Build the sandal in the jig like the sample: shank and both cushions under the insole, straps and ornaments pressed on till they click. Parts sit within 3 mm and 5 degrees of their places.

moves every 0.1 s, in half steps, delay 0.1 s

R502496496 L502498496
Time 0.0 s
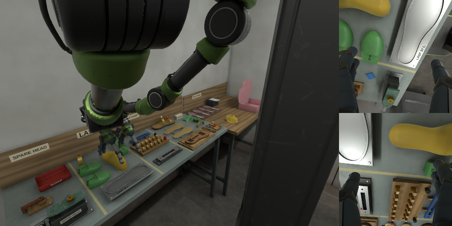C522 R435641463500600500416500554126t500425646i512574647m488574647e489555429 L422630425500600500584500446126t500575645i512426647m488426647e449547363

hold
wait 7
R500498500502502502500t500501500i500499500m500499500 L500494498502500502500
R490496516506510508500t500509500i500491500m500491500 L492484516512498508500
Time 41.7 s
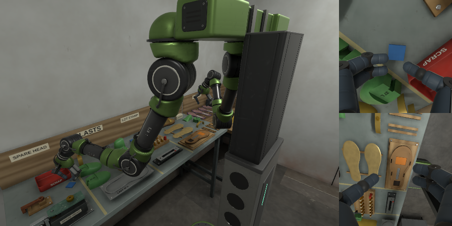C522 R561609558500600500586500449056t500463635i512537636m488536636e578611485 L365656421500600500401500510022t500520629i512481630m488481630e463608388

L592420549500510500500t500495500i500505500m500505500
L578454543500508500500t500494500i500505500m500505500
L544480524t500495500i500505500m500505500
Lt500495500i500505500m500505500
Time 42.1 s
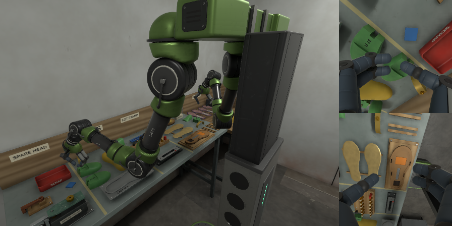C522 R561609558500600500586500449056t500463635i512537636m488536636e578611485 L377643428499600500401499516011t500514630i512487631m488487631e470610388

Lt500495500i500505500m500505500
Lt500495500i500505500m500505500
Lt500495500i500505500m500505500
Lt500498499i500501499m500501499
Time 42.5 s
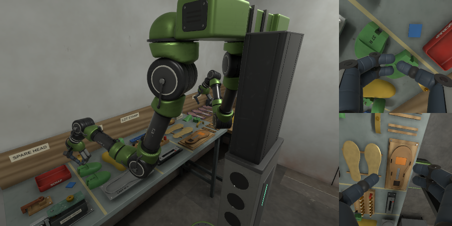C522 R561609558500600500586500449056t500463635i512537636m488536636e578611485 L378643428500600500401500516000t500509630i512492631m488492631e470610388

L494498494i500500499m500500499
L472502480500498500500t500508500i500492500m500492500
L446514466500496500500t500519501i500482501m500482501
L432544456500492500500t500523500i500478500m500478500
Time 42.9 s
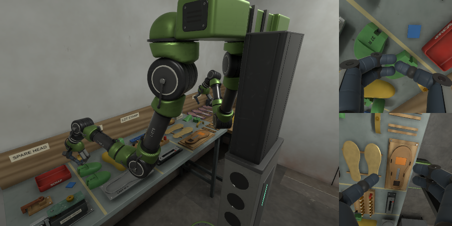C522 R561609558500600500586500449056t500463635i512537636m488536636e578611485 L375643427500600500401500515003t500510629i512490630m488490630e467609388

L432570456500490500500t500518500i500482500m500482500
L454584468500490500500
L476576482
L494550492
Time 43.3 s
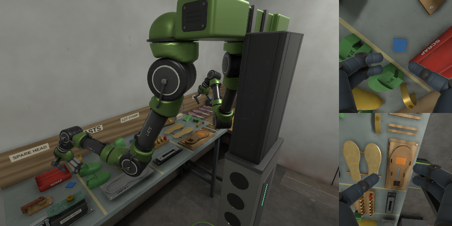C522 R561609558500600500586500449056t500463635i512537636m488536636e578611485 L364655420501600500400501510043t500531630i512471631m488471631e462607388

hold
hold
hold
L502528500500498502500
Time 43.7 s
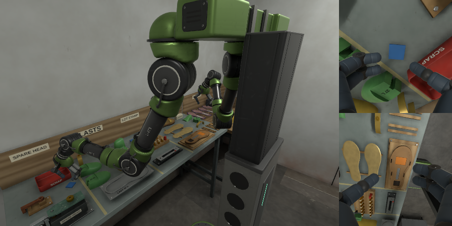C522 R561609558500600500586500449056t500463635i512537636m488536636e578611485 L364660420500600500400500509045t500532630i512470631m488470631e462607387

L500554500
L502556500
L500536500
L500520500
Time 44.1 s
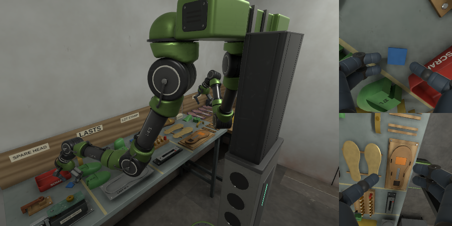C522 R561609558500600500586500449056t500463635i512537636m488536636e578611485 L364667420500600500400500509045t500532630i512470631m488470631e462607387

L502518498
L502516498
L502516498
L500516498
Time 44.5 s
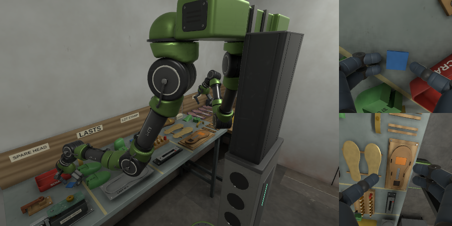C522 R561609558500600500586500449056t500463635i512537636m488536636e578611485 L364671420500600500400500509045t500532630i512470631m488470631e462607388

L500514498
L502512498
L502512498
hold
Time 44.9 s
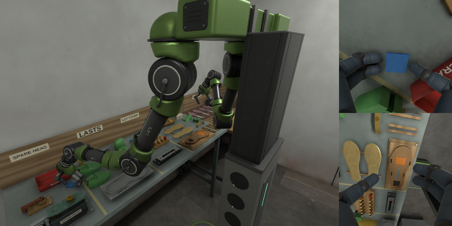C522 R561609558500600500586500449056t500463635i512537636m488536636e578611485 L364672420499600500400499509044t500531629i512470630m488470630e462607388

Lt500502501
hold
L502510498t500502502
L502504498t500503502
L502498498t500498502i500504501m500504501
Lt500496501i500505500m500505500
L502498498i500505500m500505500
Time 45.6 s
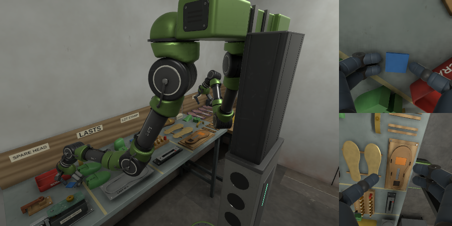C522 R561609558500600500586500449056t500463635i512537636m488536636e578611485 L364672420499600500400499508042t500530629i512471631m488471631e462607388

Lt500495500i500505500m500505500
Lt500495500i500505500m500505500
Lt500495500i500505500m500505500
Lt500497500i500505500m500505500
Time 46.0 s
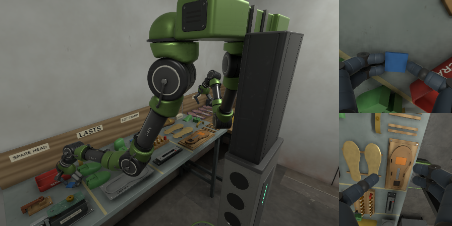C522 R561609558500600500586500449056t500463635i512537636m488536636e578611485 L364672420499600500400499509031t500525630i512476631m488476631e462607388

Lt500498499i500501499m500501499
Lt500496498i500502499m500502499
hold
Lt500495498i500503499m500503499
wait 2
L502496498
L502490498
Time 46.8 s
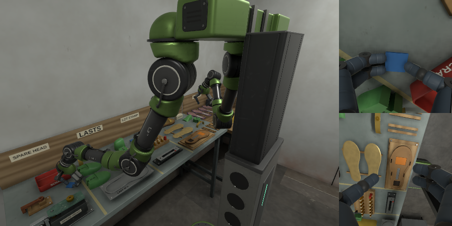C522 R561609558500600500586500449056t500463635i512537636m488536636e578611485 L364671420500600500400500509025t500521628i512478630m488478630e462607388

L502486498i500503499m500503499
L500480500
L500478500
L502476500t500497499
